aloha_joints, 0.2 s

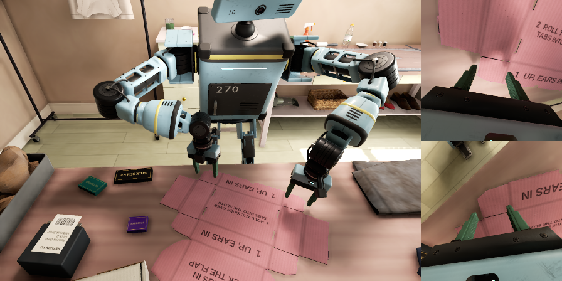R joints 105 45 -101 126 -109 74 -72, 389 -152 35, 5 10 -99, 42 90 11, 64. L joints 129 25 -131 89 -65 53 24, 533 157 41, -5 -12 -99, -41 -90 13, 65. Torso joints 421. Base. Camera 1044 -178 687, -79 5 -61, 5 100 1
[2.260, 0.443, -2.292, 1.546, -1.137, 0.919, 0.420, 0.59, 1.837, 0.786, -1.756, 2.191, -1.894, 1.292, -1.256, 0.58, 0.421, 0.000, 0.000, 0.000]

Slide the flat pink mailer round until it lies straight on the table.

[2.245, 0.448, -2.274, 1.542, -1.171, 0.945, 0.427, 0.59, 1.836, 0.785, -1.757, 2.189, -1.894, 1.291, -1.256, 0.58, 0.421, 0.000, 0.000, 0.000]
